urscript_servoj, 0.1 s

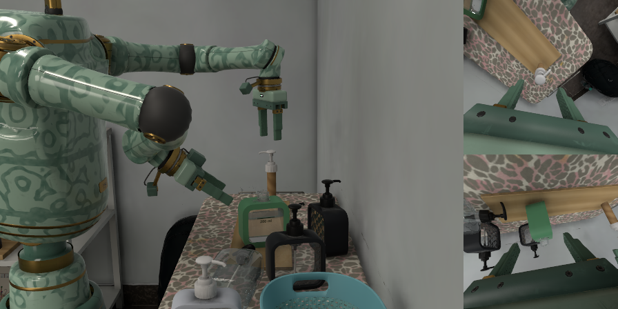R joints 87 18 -118 127 42 -106 146, 428 -13 895, 77 23 -60, -26 97 4, 88. L joints 89 51 -80 90 121 -112 105, 533 311 965, 1 0 -100, -51 86 -1, 66. Torso joints 314. Base. Camera 553 -1241 1260, -8 97 -22, 100 8 -3
servoj([1.5118, 0.3171, -2.0644, 2.2231, 0.7365, -1.8498, 2.5488]) # right
rq_move(52) # right
servoj([1.5519, 0.8929, -1.4011, 1.5700, 2.1099, -1.9614, 1.8410]) # left
rq_move(102) # left
set_torso([0.314])
set_base([0.000, 0.000, 0.0000])

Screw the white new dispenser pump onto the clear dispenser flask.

servoj([1.4857, 0.3050, -2.0591, 2.2100, 0.7105, -1.8705, 2.5403]) # right
servoj([1.5522, 0.8941, -1.4009, 1.5715, 2.1106, -1.9615, 1.8413]) # left
set_base([0.000, 0.000, 0.0004])
